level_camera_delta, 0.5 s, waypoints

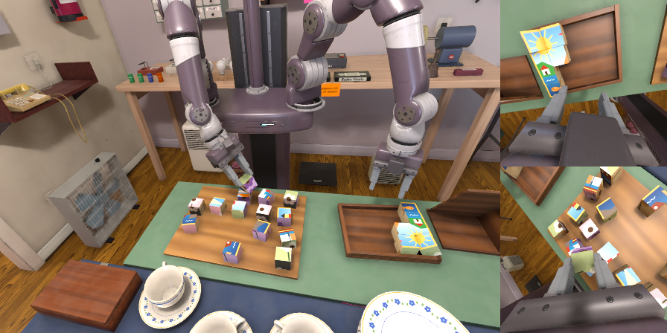R -64 470 586, 43 89 -14, -68 22 -70, 38. L 325 477 505, -3 100 0, -85 -3 53, 60. Base. Camera 1357, -5 59 80, 100 9 0

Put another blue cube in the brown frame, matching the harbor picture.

R572486458522552457490 L400466505487557534491 B500500500
